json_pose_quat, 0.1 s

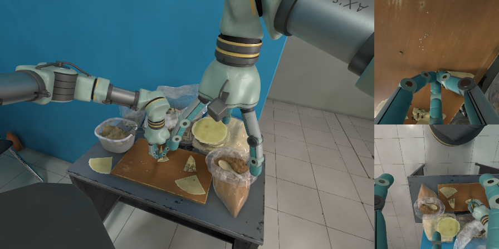R 449 52 383, 0 0 -100, 0 100 0, 142, tips 0 -82 147, 71 41 147, -71 41 147. L 528 381 44, 3 1 -100, 14 99 2, 0, tips 0 7 148, 5 -4 148, -8 -6 148. Camera 212 -116 616, 55 60 -58, 77 -64 7
{"right": {"position": [0.449, 0.052, 0.383], "rotation": [0.001, 0.000, -1.000, 0.001], "gripper": 0.142, "thumb": [0.000, -0.082, 0.147], "index": [0.071, 0.041, 0.147], "middle": [-0.071, 0.041, 0.147]}, "left": {"position": [0.528, 0.381, 0.044], "rotation": [0.015, 0.069, 0.997, 0.007], "gripper": 0.000, "thumb": [0.000, 0.007, 0.148], "index": [0.005, -0.004, 0.148], "middle": [-0.008, -0.006, 0.148]}}

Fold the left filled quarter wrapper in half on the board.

{"right": {"rotation": [0.001, 0.000, -1.000, 0.000]}, "left": {"rotation": [0.015, 0.070, 0.997, 0.007], "thumb": [0.000, -0.005, 0.142], "index": [-0.008, 0.004, 0.140], "middle": [0.006, 0.003, 0.140]}}
